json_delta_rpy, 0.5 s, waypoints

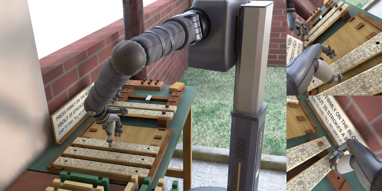R 528 104 63, 0 0 -100, 71 71 1, 8, tips 16 34 124, 23 55 125, 6 59 125, -10 43 56, -22 42 51. L 303 383 45, 0 0 -100, -28 96 0, 61, tips 15 -9 125, 24 -84 125, 6 -85 125, -10 -41 65, -22 -39 60. Base. Camera -424 1211 691, 52 -76 -39, -83 -55 -5

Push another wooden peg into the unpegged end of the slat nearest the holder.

{"right": {"position": {"x": 0.1, "y": 1.0, "z": -0.5}, "rotation": {"roll": -0.2, "pitch": 0.2, "yaw": -0.1}, "grip": 0.13, "thumb": {"thumb_x": 0.0, "thumb_y": -3.3, "thumb_z": 0.3}, "index": {"index_x": 0.5, "index_y": 3.3, "index_z": 0.1}, "middle": {"middle_x": 0.0, "middle_y": 3.0, "middle_z": 0.2}, "ring": {"ring_x": -0.2, "ring_y": 0.3, "ring_z": -0.1}, "little": {"little_x": 0.5, "little_y": -0.4, "little_z": 0.4}}, "left": {"position": {"x": -0.2, "y": -0.3, "z": -21.9}, "grip": 0.62, "thumb": {"thumb_x": 0.0, "thumb_y": -1.9, "thumb_z": 0.0}, "index": {"index_x": 0.0, "index_y": 1.9, "index_z": 0.0}, "middle": {"middle_x": 0.0, "middle_y": 1.9, "middle_z": 0.0}, "ring": {"ring_x": 0.0, "ring_y": -0.1, "ring_z": -0.5}, "little": {"little_x": 0.9, "little_y": 0.1, "little_z": -1.0}}}
